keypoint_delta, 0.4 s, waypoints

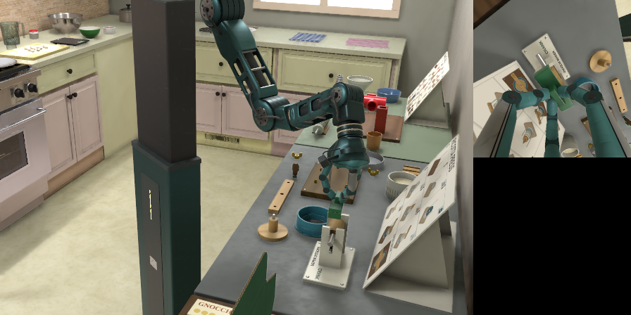R 270 596 1150, -5 100 5, -17 -6 98, 12, tips 0 -13 149, 16 9 151, -10 6 149. Base. Camera 1658, 1 40 92, 100 -2 0

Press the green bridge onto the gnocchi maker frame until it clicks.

R501509502498500510502502486t500517490i472484480m522488483 B500500500
